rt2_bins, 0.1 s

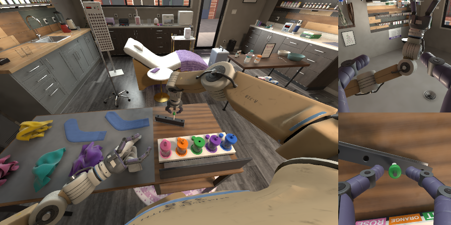R 569 -251 965, 28 -13 -95, -42 -91 0, 29, tips 0 -23 146, 0 23 147. L 346 0 1083, 35 -94 0, 94 35 0, 70, tips 0 43 146, 0 -43 146. Base. Head -22 46. Camera 80 -9 1513, 65 -27 -71, -38 -93 1

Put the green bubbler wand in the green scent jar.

0 128 128 127 128 128 128 219 128 128 128 128 128 128 128 128 128 128 128 128 113 128 128 128 128 128 128 128 128 128 128 128
